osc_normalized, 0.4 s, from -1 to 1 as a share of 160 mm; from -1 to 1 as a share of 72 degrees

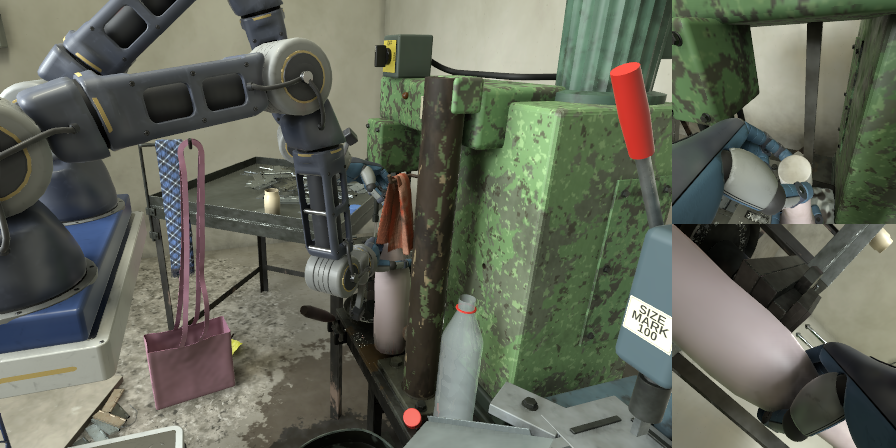R 792 83 674, 99 0 -17, 0 100 0, 24, tips 12 21 103, 17 64 104, 4 51 104, -10 54 102. L 762 89 800, 48 -53 -70, -76 -64 -3, 17, tips 13 -19 105, 13 -58 105, 5 -38 53, -9 -36 47. Camera 411 -675 1066, 28 89 -35, 96 -29 1

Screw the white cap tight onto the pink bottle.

[0.000, 0.000, 0.000, 0.000, 0.000, 0.000, 0.78, 0.000, 0.000, 0.000, 0.000, 0.000, 0.000, 0.000, 0.000, 0.000, 0.000, 0.000, 0.000, 0.002, -0.002, -0.041, 0.038, 0.034, -0.001, 0.96, 0.000, 0.000, 0.000, 0.000, 0.000, 0.000, 0.000, 0.000, 0.000, 0.000, 0.000, 0.000]
